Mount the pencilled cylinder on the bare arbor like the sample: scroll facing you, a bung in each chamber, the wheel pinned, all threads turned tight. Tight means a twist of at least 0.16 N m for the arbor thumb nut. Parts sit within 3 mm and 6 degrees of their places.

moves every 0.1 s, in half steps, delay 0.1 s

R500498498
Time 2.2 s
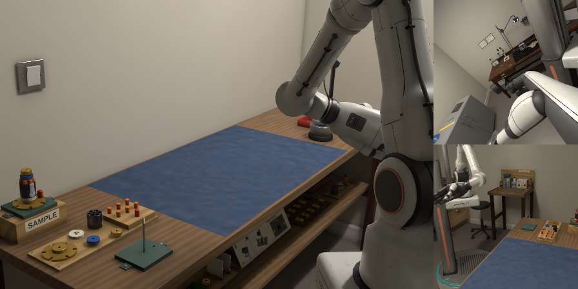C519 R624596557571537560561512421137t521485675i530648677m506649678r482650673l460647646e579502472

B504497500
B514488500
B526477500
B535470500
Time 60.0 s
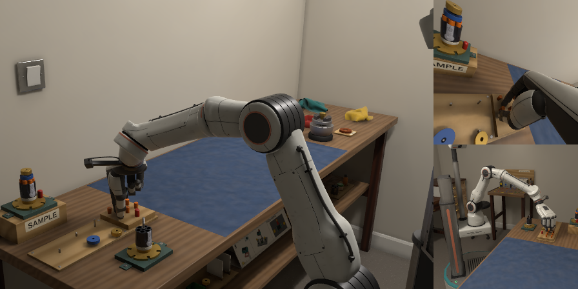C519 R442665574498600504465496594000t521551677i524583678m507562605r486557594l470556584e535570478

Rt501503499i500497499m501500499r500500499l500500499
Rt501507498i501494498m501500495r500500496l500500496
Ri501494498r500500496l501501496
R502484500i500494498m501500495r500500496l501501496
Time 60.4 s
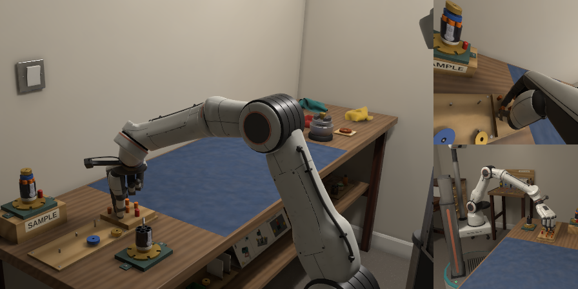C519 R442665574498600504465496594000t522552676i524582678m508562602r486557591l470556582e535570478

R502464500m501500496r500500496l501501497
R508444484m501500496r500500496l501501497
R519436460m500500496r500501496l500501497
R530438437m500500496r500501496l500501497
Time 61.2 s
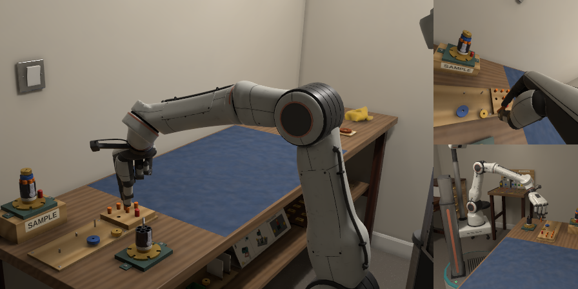C519 R451646554498600505465494594000t521552676i523581678m509562592r486558581l469559573e549561464

R545460405t500506498m500502498r500502499
R541474414
R536494428
R523520451r499502499l500500499
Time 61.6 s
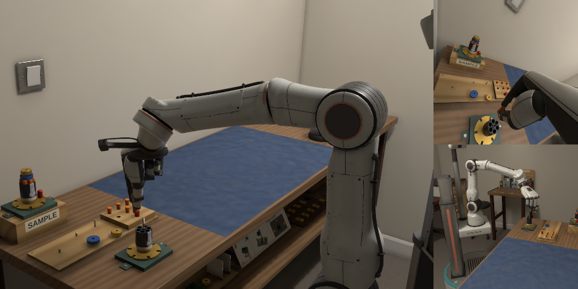C519 R460639535498600506465494594000t521552676i523581678m510564589r486560580l469559573e564558452

R509542479
R501540496
R500518500
hold
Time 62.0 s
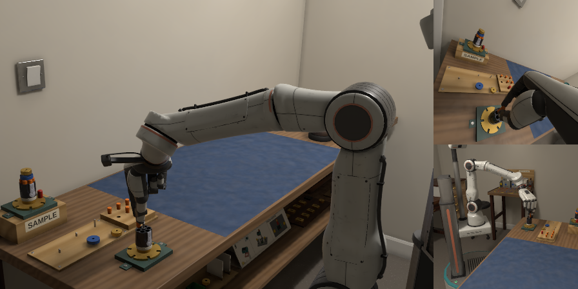C519 R462646530498600505465495594000t521552676i523581678m510564589r485561579l469559572e568558450

hold
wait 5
R500500502
hold
hold
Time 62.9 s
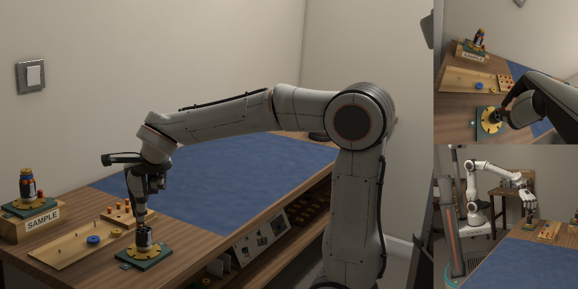C519 R462646531499600504465496594000t521552676i523581678m510564589r485561579l469559572e567558451

hold
R500502498
R500506498
R500508498500500498500
hold
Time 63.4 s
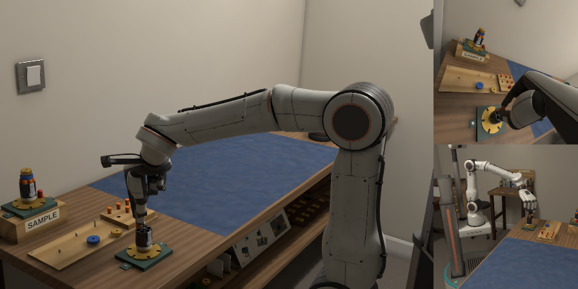C519 R462647531499600504465496594000t521552676i523581678m510564589r485561579l469559572e567558451

R502502500
R502502501
R502506501
R500506500
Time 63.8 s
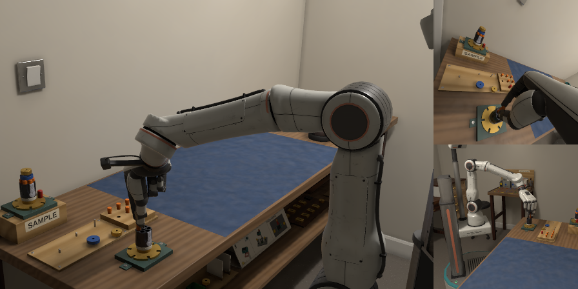C519 R462648531499600504465496594000t521552676i523581678m510564589r485561579l469559572e566558451

hold
hold
R502500500
hold
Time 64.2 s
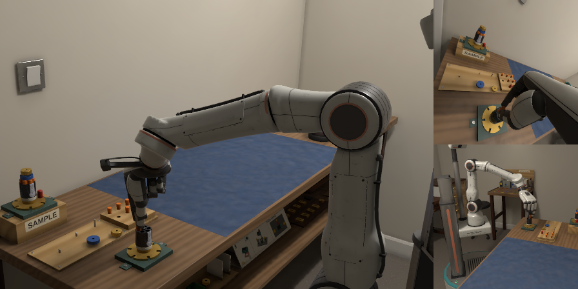C519 R462649531499600504465496594000t521552676i523581678m510564589r485561579l469559572e566558451

hold
R500504500
R500510500t500505499i501496499
Rt500502500i500499500
Rt500499500i500501500
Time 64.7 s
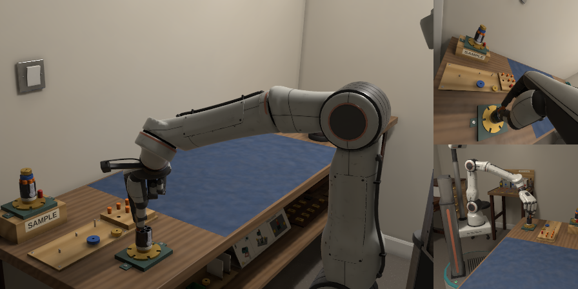C519 R462650531500600504465496594000t521552676i523581678m510564589r485561579l469559572e566558451

Rt500499500
Rt500498500i500502500
hold
hold
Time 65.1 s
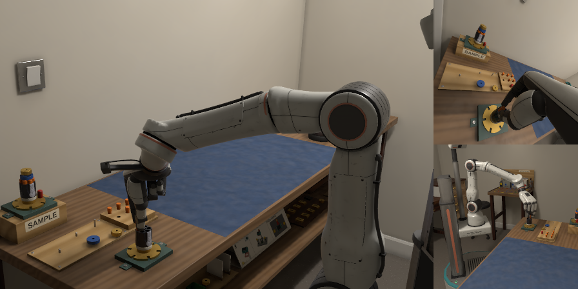C519 R462651531499600504465496594002t520550676i523583678m510564589r485561579l469559572e566558451

Rt500498500m500497504r500498505l501498505
R502494500t501498500i499501500m500499505
R502472500m499499510r500497509l501498508
R497450505500498500500t501497500i499503500m499501507r500499506l501499506
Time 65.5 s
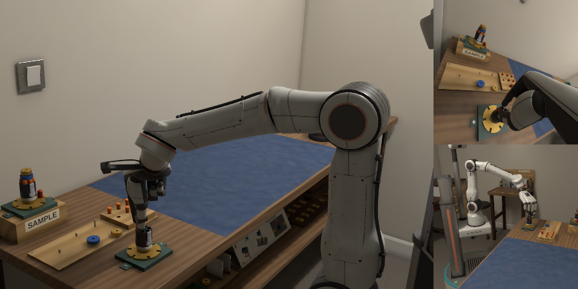C519 R462650531500600504465496594004t521548676i523585678m510562593r485559583l469557576e566558451

R481454531500486500500m500500504r500501505l500500504
R465476562500476500500m500500503r500500503l501500502
R455500580500468500500m500500503r500500503l501500502
R450512586500464502500m500500503
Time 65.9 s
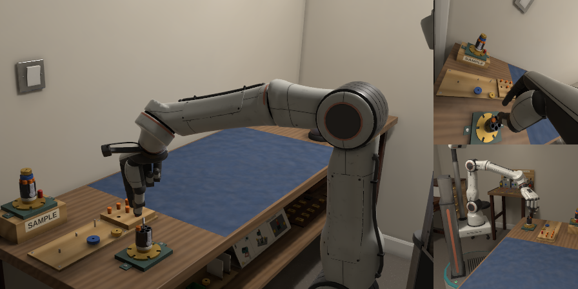C519 R458642538499600504456496590008t521545676i522588678m509562600r486559590l469556582e563558453

R449518588501464504500m500500503r500499502l501499502
R449518590501466504500
R451518590501466504500m500500502
R451520590501466504500
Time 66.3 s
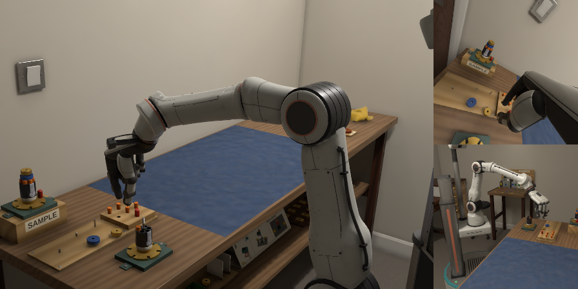C519 R447645556499600503434497575009t521546676i522588678m509562604r486558593l470555585e550562466

R454534585501470504500
R456548576501478504500
R468554557503488503500
R480548536
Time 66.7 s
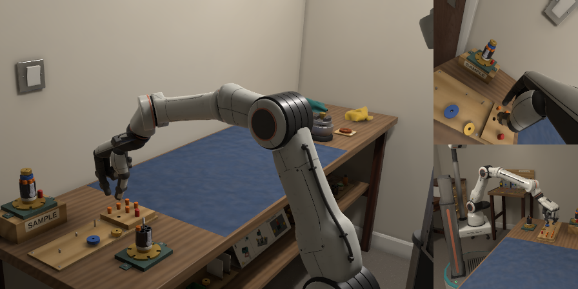C519 R437652575499600502419498559009t521545676i522588678m509562605r486557593l470555585e538571483

R492528516
R499508504501500504500
hold
R501500498
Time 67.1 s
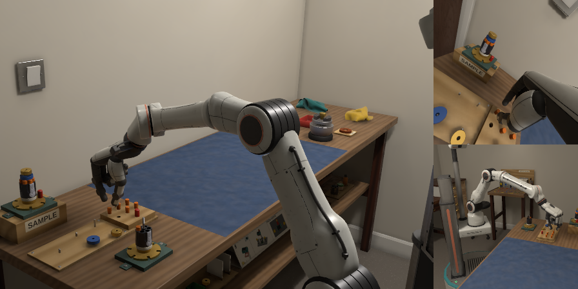C519 R435659580497600503418496557009t521545676i522588678m509562605r486557593l470555585e534575488

hold
hold
hold
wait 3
R501496498
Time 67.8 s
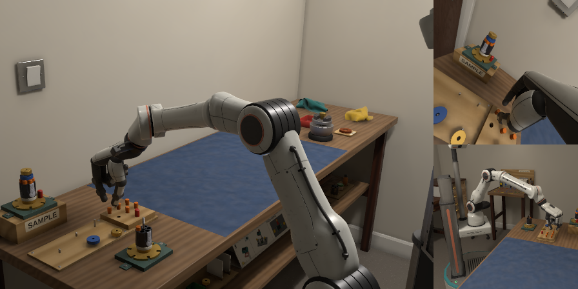C519 R434659580497600503418496557009t521545676i522588678m509562605r486557593l470555585e534575488

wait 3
R501510498
R503524497
R503528497
R501522498
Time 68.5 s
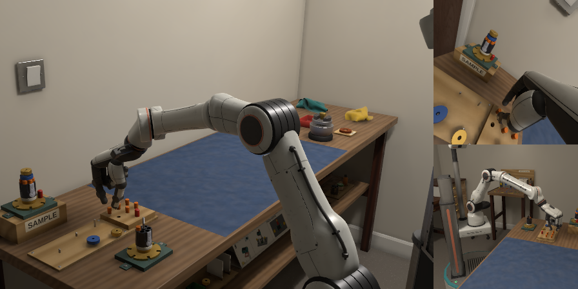C519 R435662580497600503418496557009t521545676i522588678m509562605r486557593l470555585e534575488

hold
R501502498
hold
Rt500504500i500495500
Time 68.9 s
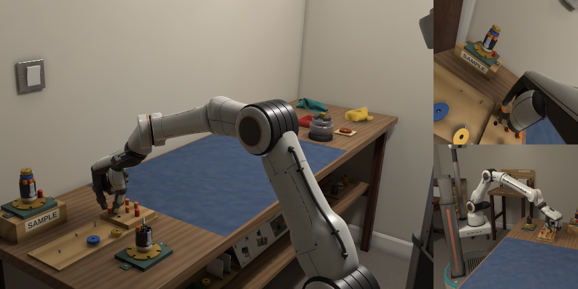C519 R435665579497600503418496557009t521545676i522588678m509562605r486557593l470555585e534575489

hold
Rt500504500i501495500
Rt500504500i501495500
Rt500504500i501495500
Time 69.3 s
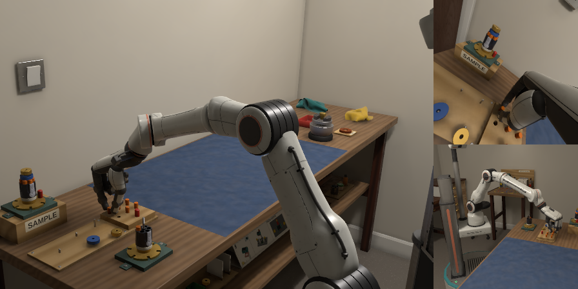C519 R435665580497600503418496557002t522550676i523582678m509562605r486557593l470555585e534575489

Rt500501500i500499500
Rt500503499i500496499l500501499
Rt501507497i501493497m500500495r500500496l500501497
R501488498i501492497l501501496
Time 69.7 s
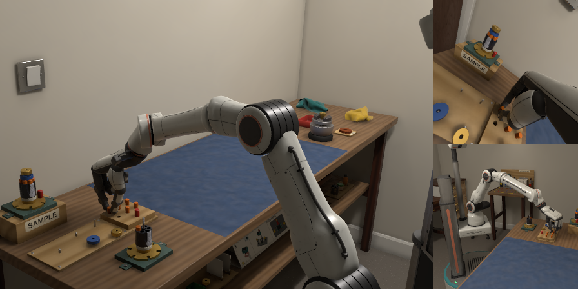C519 R435665580497600503418496557000t522551677i523581679m509562605r486557593l470556584e534575489

R501468498t500508498i501492498m500500495r500500496l501501496
R507450488m500500496r500500496l501501496
R522440470500496500500m500500496r500501496
R539442450500494500500m500500496r500501496l500501497
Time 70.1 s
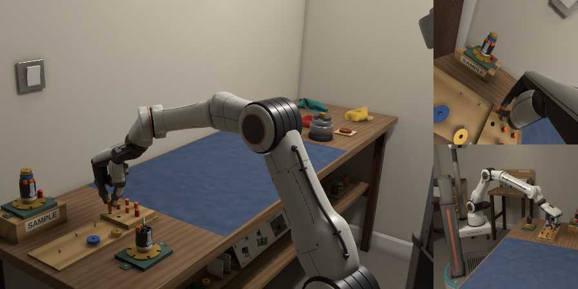C519 R436658578496600503418495557000t521551676i523580679m509563598r486558587l470557579e535574487

R554450432500492500500m500500496r500501496l500501497
R562462422500492498500m500500496r500501496l500501497
R563466419500490498500m500500496r500501496l500501497
R561466418498490499500m500500496l500501497
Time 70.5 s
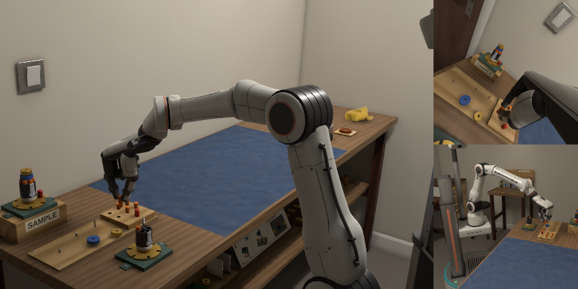C519 R448647561496600505414494551000t521551676i523580679m509563592r486559582l469559574e550563471

R561464418498490499500m500501497r499502498
R563464417498490499500
R563466419497492497500
R556478425497492497500
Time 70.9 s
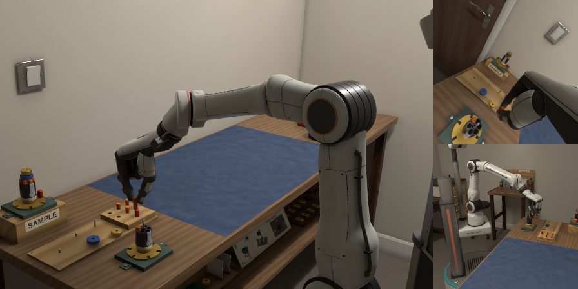C519 R460641546495600505412494546000t521551676i523580679m509564590r485560580l469559572e561559459

R547498438497492497500
R533522457495494497500
R516542480
R503540497
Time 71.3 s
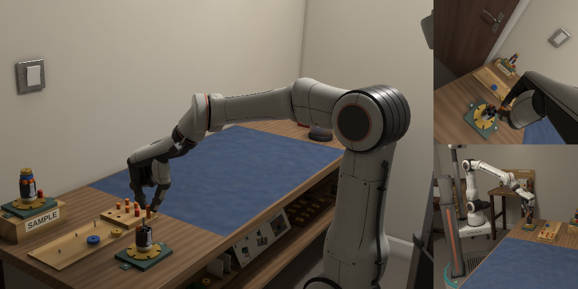C519 R469642534496600504410495543000t521551676i523580679m509564590r485561580l469559572e571558448

R500522500
R500502500500500500500
hold
hold
hold
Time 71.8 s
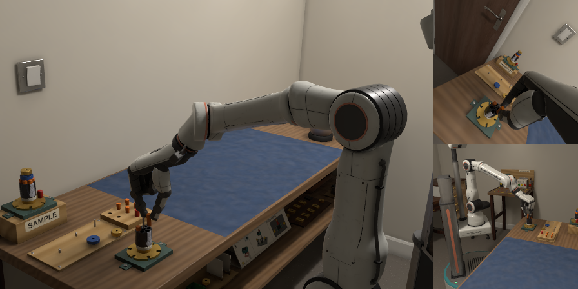C519 R469646534496600503410496542000t521551676i523580679m509564590r485561580l469559572e570558449

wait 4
R500500500
hold
R500500500
R500500500
hold
hold
R500502500
R500506500
R500508500
hold
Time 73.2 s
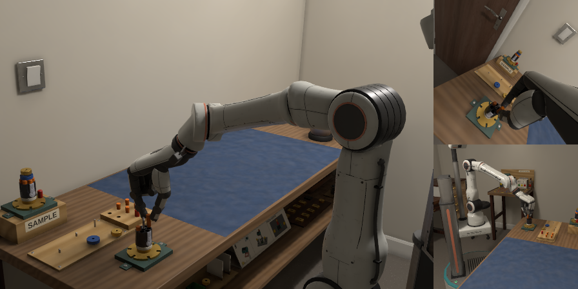C519 R468647534496600503410496542000t521551676i523580679m509564590r485561580l469559572e570558449

R502504500
R502504500
R500504500
R500506500
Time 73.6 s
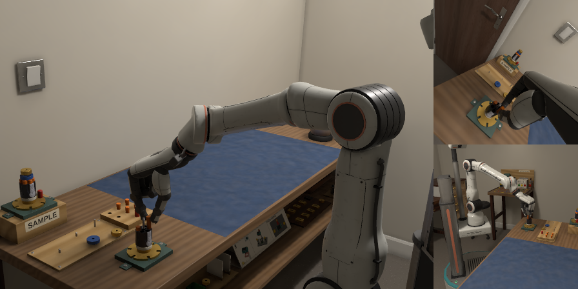C519 R468648534496600503410496542000t521551676i523580679m509564590r485561580l469559572e569558449

hold
hold
hold
R500502498
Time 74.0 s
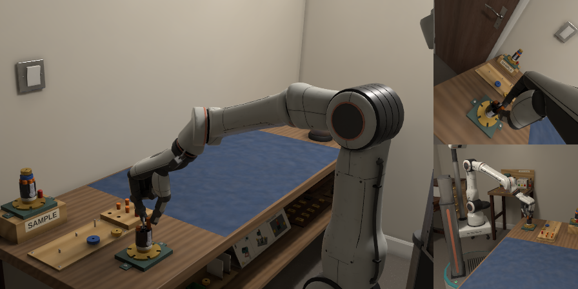C519 R468649535496600503410496542000t521551676i523580679m509564590r485561580l469559572e569558450

R500506498
R502510500
R502508500t501506499i501494498r500501499
R500504500t500502499i500498499r500500499
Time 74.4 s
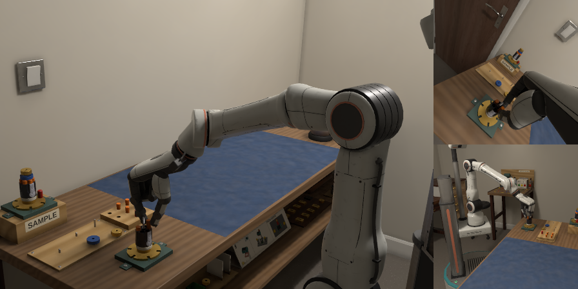C519 R468651534497600503409496542000t521551676i523580679m509564590r485561580l469559572e569558450

Rt500499500i500501500r500499500
Rt500499500i500501500r500500501
Rt500498500i500502500
Rt500498500i499503500
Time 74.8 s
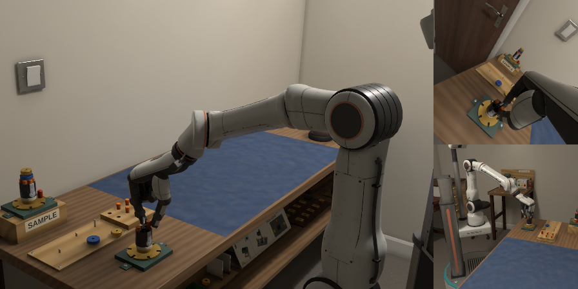C519 R468651534496600503410496542002t521549677i523581679m510564590r486560580l469559572e569558450

Rt500497500i499504500
Rt500498500i499504500m500498504r500499502l501498503
Rt501500500m500497506r500500505l500498505
Rm500496507r500499506l501496506
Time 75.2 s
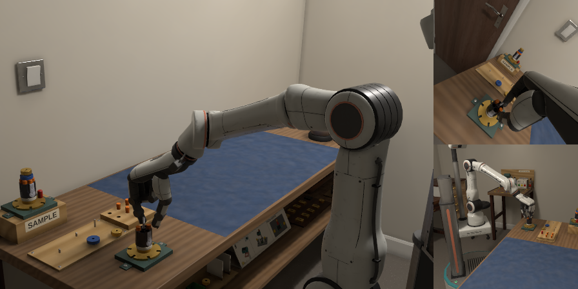C519 R468651534496600503410496542006t521547677i522585678m510562592r486560582l469558574e569558450

R501494498t500501500m499500509r500499504l501498507
R502474500m499501507r500500503
R497452505502498500500t500498500i500501500m499502505r500500503l500501504
R486452528500488500500m500500503r500500503l501500503
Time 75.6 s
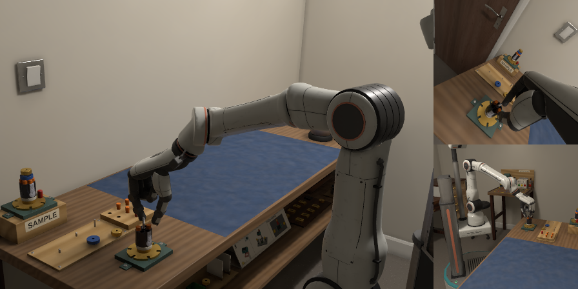C519 R468647535496600503410495542005t521547677i522586679m509561602r486559588l469555582e569558449

R476468553500476498500m500500503r500500503
R467494576498468499500r500499502
R461510585498464500500r500499502
R460520590499464502500
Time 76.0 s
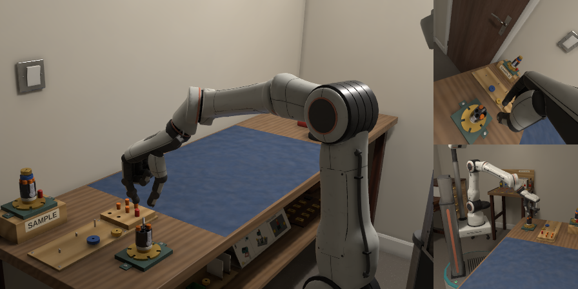C519 R463642547497600502403497524008t521545677i522587679m509561605r486559592l470555584e562559459

R459520588500464502500r500499502
R461520585500466502500
R464520581500468502500
R467532578500472502500
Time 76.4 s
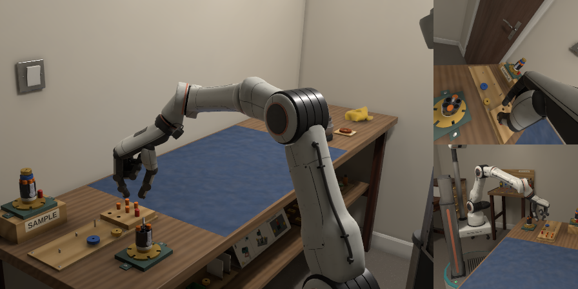C519 R454647566497600501400497497008t521546677i522587679m509561605r486557594l470555584e547568483

R468546571500478502500
R474552555500488502500
R482546537500496502500
R492526518
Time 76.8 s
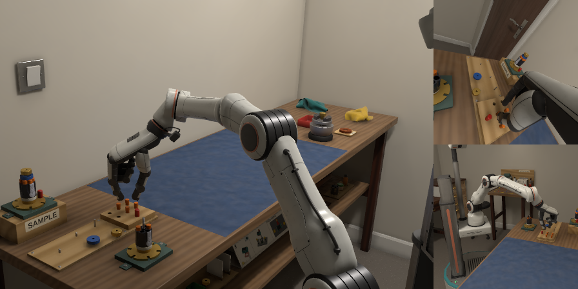C519 R447657580497600500402497483008t521546677i522587679m509561605r486557594l470555584e536584502

R499508506
hold
hold
hold
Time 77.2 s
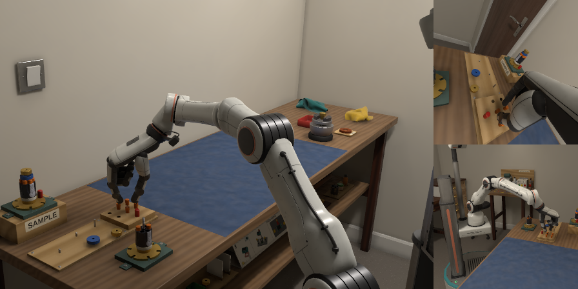C519 R447659582496600500402496483008t521546677i522587679m509561605r486557594l470555584e535587505

R500498498
hold
R501504498
R501516498
R501524498
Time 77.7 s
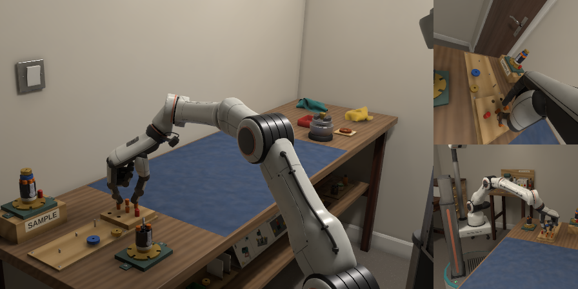C519 R447660582496600501402496483008t521546677i522587679m509561605r486557594l470555584e535587505

R501526498
R501520498
hold
hold
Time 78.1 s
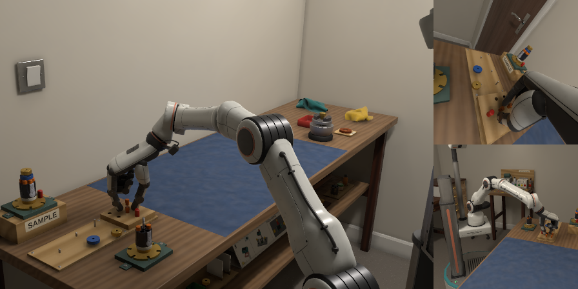C519 R447666582496600500402496483008t521546677i522587679m509561605r486557594l470555584e535587505

Rt500502500i500497500
Rt500505500i501493500
Rt500505500
Rt500505500i501493500
Rt500505500i501493500
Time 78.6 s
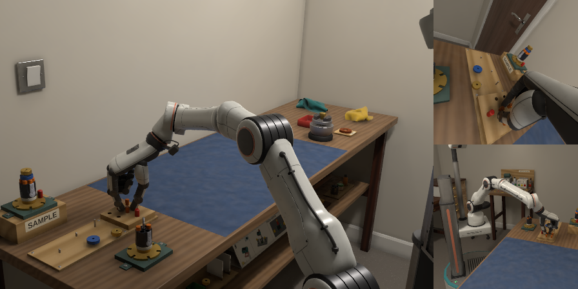C519 R447665582496600501402496483001t522549677i523582679m509561605r486557594l470555584e535587505

R502500500t500502499i500496498
Rt501506498i501493497m500500497r500500497l500501498
Rt501508497i501492496m500500495r500500496l501500496
R500498498r500500496l501501496
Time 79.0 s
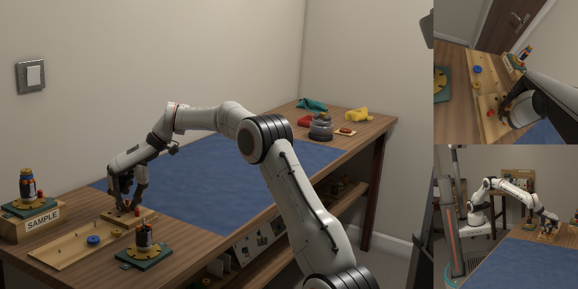C519 R447666582496600501402496483000t522550677i523579679m509561604r486557593l470555584e535587505

R500482498m500500495r500500496l501501496
R501462496i501492498m500500496r500500496l501501496
R508444480t500505499i501494499m500500496r500501496
R517436457t500504499i501496499m500500496r500501496l500501497
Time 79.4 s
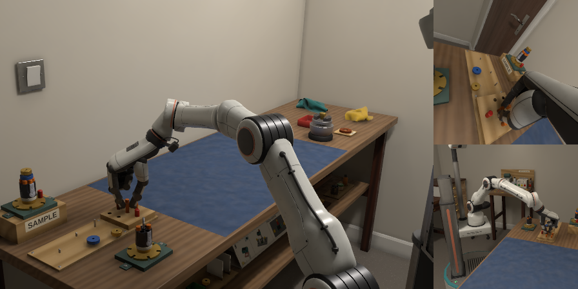C519 R447662582496600501402496483000t522551676i523579678m509562598r486557587l470556578e535587505

R525440430m500501497r499502498l499501499
R531450413t501505498i501495498m500501499
R535458403t501506498i501494498
R534458401t501507498i501493498m500500499r500500499
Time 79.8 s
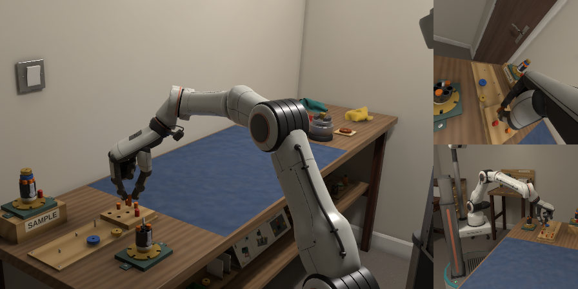C519 R452649566496600501401496483000t521550676i523579678m509563594r486559584l469558576e544571488

R534458401m500500498r500501498l501501499
R534460401t501508498i501492497m500500497r500501497l501501498
R533468404m500501497r500501497l500501498
R529482415m500501497l500501498
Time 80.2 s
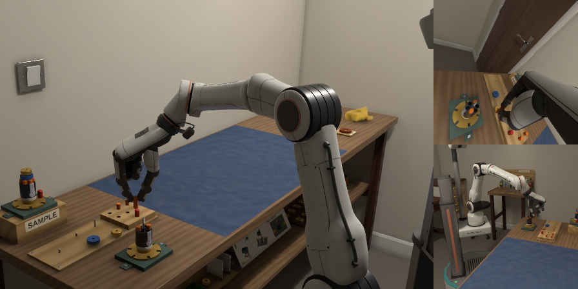C519 R458641547495600502401496483000t521551676i523579678m509563593r486560582l469558575e552563474

R520510444i501493498r500501498
R509538475
R501536496
R500516500t501505499i500494498
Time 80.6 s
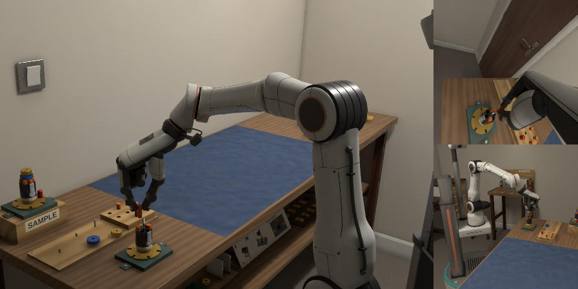C519 R462643535496600502401496483000t521551676i523579678m509564590r486561580l469559573e558560464

R500500500i500495498m500499501r500500501l501499501
Rt501504499i500496499m500499503r500499503l501499502
Rm500499504r500499504l501498503
Rm500499504r500499503l501499503
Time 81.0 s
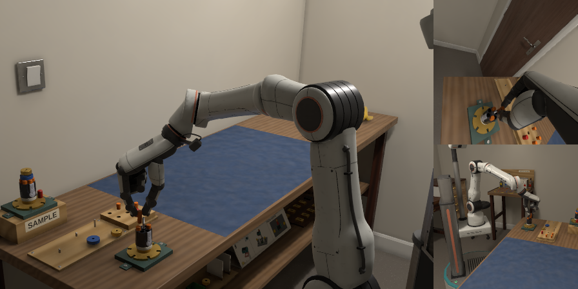C519 R462645535496600501402496483000t521550676i523579678m509563591r486560581l469559574e557560465

Rr500499502
hold
hold
R502508500
R500516500
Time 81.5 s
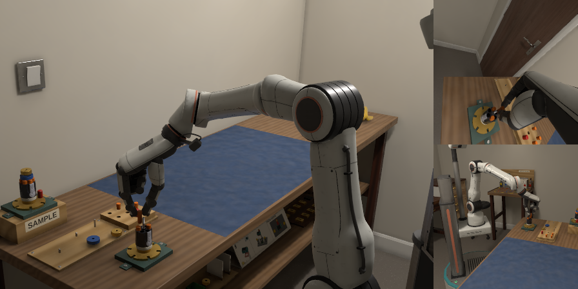C519 R462645535496600501402496483000t521551676i523580679m509562595r486559585l470557577e557560465

R500514500m500500501r499500501l500500501
R500504498
R501502498
R501502498
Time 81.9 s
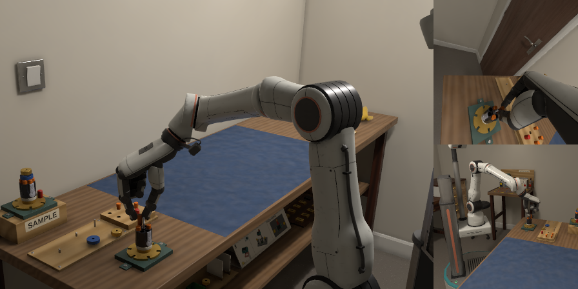C519 R462648535496600500402496483000t521551676i523580679m509562596r486559586l469557577e557560466

R502504500
R500504500
R500504500
hold
